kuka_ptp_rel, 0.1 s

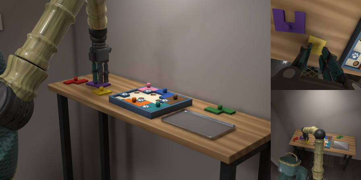R joints 143 4 34 101 -30 -53 54, 704 29 73, 0 -1 -100, -15 -99 1, 32. Torso joints 480. Base. Camera -530 -1276 597, 71 63 -31, 66 -75 -1

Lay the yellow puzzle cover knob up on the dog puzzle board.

PTP_REL {A1 -0.17, A2 -0.20, A3 -0.06, A4 -0.11, A5 0.03, A6 0.15, A7 0.02}
SET_torso({t1 1.4})
